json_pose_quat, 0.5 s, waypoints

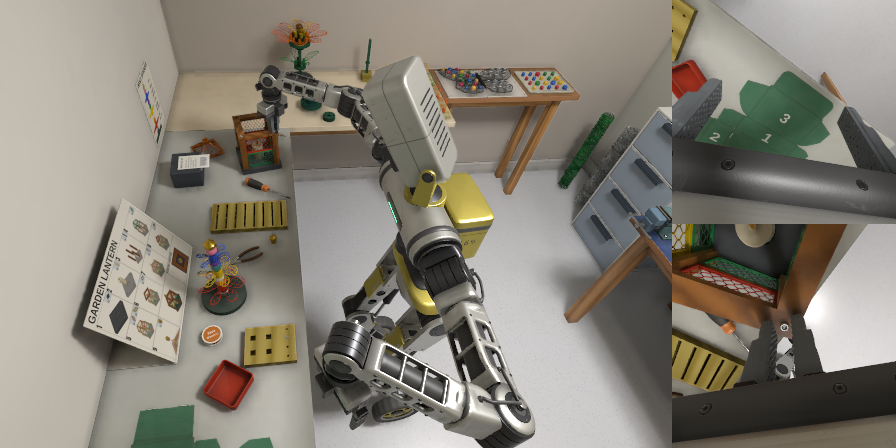R 355 -645 988, 1 0 -100, -76 -65 0, 16. L 335 396 1140, 0 0 -100, -33 94 0, 110. Base. Camera 431 640 1925, -17 -63 -76, -98 20 5
{"right": {"position": [0.355, -0.645, 0.988], "rotation": [0.002, -0.909, 0.416, -0.002], "gripper": 0.016}, "left": {"position": [0.335, 0.396, 1.140], "rotation": [0.002, -0.169, 0.986, -0.002], "gripper": 0.110}, "base": [0.000, 0.000, 0.000]}

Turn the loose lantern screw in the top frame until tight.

{"right": {"position": [0.355, -0.646, 0.988], "rotation": [0.000, -0.588, 0.809, -0.003], "gripper": 0.005}, "left": {"position": [0.334, 0.397, 1.140], "rotation": [0.000, -0.164, 0.986, 0.002]}, "base": [0.000, 0.000, 0.001]}
